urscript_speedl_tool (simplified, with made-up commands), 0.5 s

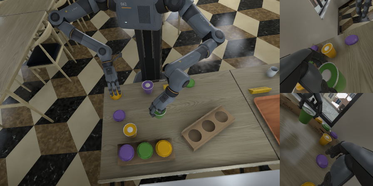R -232 749 546, -1 99 -13, 24 -12 -96, 96, tips 16 -13 122, 29 105 124, 6 107 125, -18 107 121. L 23 743 371, -2 100 -1, 82 2 57, 68, tips 17 -6 124, 28 -90 125, 6 -91 125, -13 -41 57. Base. Camera 881, -9 83 54, 99 11 0

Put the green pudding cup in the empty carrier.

right: speedl(in_tool([0.000, 0.000, 0.000, 0.00, 0.00, 0.00]), a=5)
right: rq_move(0)
right: set_thumb([0.000, 0.000, 0.000])
right: set_index([0.000, 0.000, 0.000])
right: set_middle([0.000, 0.000, 0.000])
right: set_ring([0.000, 0.000, 0.000])
left: speedl(in_tool([-0.158, 0.127, -0.067, 0.00, -0.01, -0.41]), a=5)
left: rq_move(113)
left: set_thumb([0.000, 0.000, 0.000])
left: set_index([0.000, 0.000, 0.000])
left: set_middle([0.000, 0.000, 0.000])
left: set_ring([0.000, 0.000, 0.000])
set_base([0.000, 0.000, 0.000])
